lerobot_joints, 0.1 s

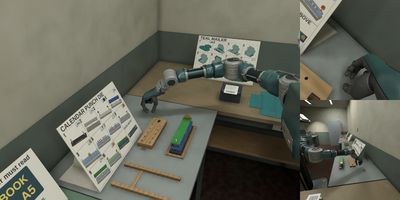R joints 79 57 -87 72 71 -48 27, 675 -374 851, -1 0 -100, 100 -8 -1, 17, tips 15 31 124, 24 62 126, 6 63 125, -10 40 66, -22 39 59. Torso joints 633. Base. Camera 459 885 1632, 15 -86 -49, -99 -17 0
{"j1.pos": 79.0, "j2.pos": 57.3, "j3.pos": -87.4, "j4.pos": 72.1, "j5.pos": 70.8, "j6.pos": -47.8, "j7.pos": 26.5, "grip.pos": 17, "thumb_x.pos": 15.4, "thumb_y.pos": 30.9, "thumb_z.pos": 124.3, "index_x.pos": 23.9, "index_y.pos": 62.0, "index_z.pos": 125.6, "middle_x.pos": 6.4, "middle_y.pos": 62.9, "middle_z.pos": 125.1, "ring_x.pos": -10.0, "ring_y.pos": 39.9, "ring_z.pos": 66.0, "little_x.pos": -21.6, "little_y.pos": 39.4, "little_z.pos": 59.4, "t1.pos": 633.1, "forward.pos": 0.0, "left.pos": 0.0, "turn_left.pos": 0.0}

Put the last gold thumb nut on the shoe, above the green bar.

{"j1.pos": 78.7, "j2.pos": 56.3, "j3.pos": -86.8, "j4.pos": 68.4, "j5.pos": 71.5, "j6.pos": -47.1, "j7.pos": 25.0, "grip.pos": 51, "thumb_x.pos": 15.4, "thumb_y.pos": 12.8, "thumb_z.pos": 124.3, "index_x.pos": 23.9, "index_y.pos": 80.0, "index_z.pos": 125.6, "middle_x.pos": 6.4, "middle_y.pos": 80.9, "middle_z.pos": 125.1, "ring_x.pos": -10.0, "ring_y.pos": 39.9, "ring_z.pos": 66.2, "little_x.pos": -21.4, "little_y.pos": 39.4, "little_z.pos": 59.4, "t1.pos": 633.1, "forward.pos": 0.0, "left.pos": 0.0, "turn_left.pos": 0.0}
